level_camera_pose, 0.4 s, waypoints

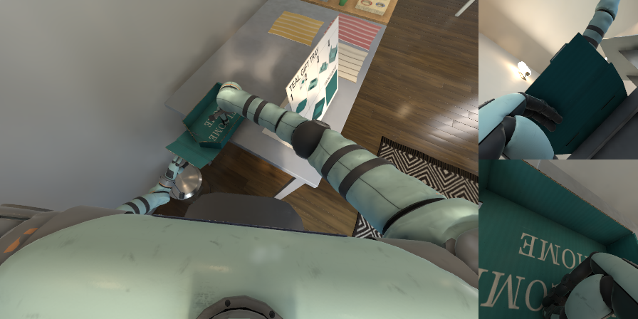R -66 589 425, 10 97 -22, -42 24 88, 0, tips 10 29 103, 18 35 103, 4 38 103. L -226 628 279, 51 27 82, -14 96 -23, 58, tips 12 -4 105, 17 -75 105, 3 -74 106. Base. Head 6 63. Camera 1400, -1 92 39, 100 1 0
R483647356510597478458524588000t500500500i500500500m500500500 L444657320551527582486596477058t500500500i500500500m500500500 B500500500 E500500

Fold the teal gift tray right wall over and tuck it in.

R484649356510597478458524587000t502502499i501505501m499503501 L445658322551527582486596477060i500501500m500496499
